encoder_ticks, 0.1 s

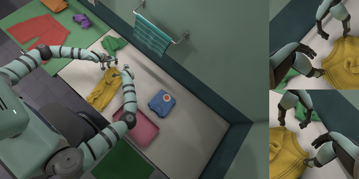R joints 75 28 -72 61 81 -47 36, 635 -21 47, -7 12 -99, 87 50 0, 44, tips 13 11 104, 18 67 105, 4 68 105. L joints 64 35 -60 78 60 -62 67, 619 77 48, -3 -13 -99, -98 21 0, 44, tips 13 -11 105, 18 -68 105, 4 -67 105. Torso joints 225. Base. Camera 281 -307 1037, 29 13 -95, 65 -75 10
2904,2372,1230,2742,2969,1519,2456,44,13,11,104,18,67,105,4,68,105,2780,2448,1367,2931,2734,1339,2807,44,13,-11,105,18,-68,105,4,-67,105,225,0,0,2048

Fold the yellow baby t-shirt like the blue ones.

2900,2366,1229,2735,2965,1525,2451,44,13,12,104,18,67,105,4,67,105,2776,2443,1365,2921,2727,1348,2802,44,13,-11,105,18,-68,105,4,-67,105,225,0,0,2048
